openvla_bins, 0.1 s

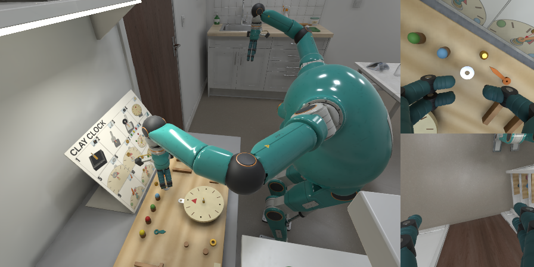R 322 -483 1249, 3 79 61, -37 57 -73, 126, tips 0 -75 146, 12 74 147, -12 74 147. L -129 169 749, 3 80 60, -27 -57 77, 34, tips 0 28 129, 12 -23 131, -12 -23 131. Base. Camera 645, -3 -79 -61

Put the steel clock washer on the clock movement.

128 128 128 128 128 128 255 128 128 128 128 128 128 128 128 128 128 128 128 128 128 128 64 128 130 128 128 129 128 128 128 127 128 128 128
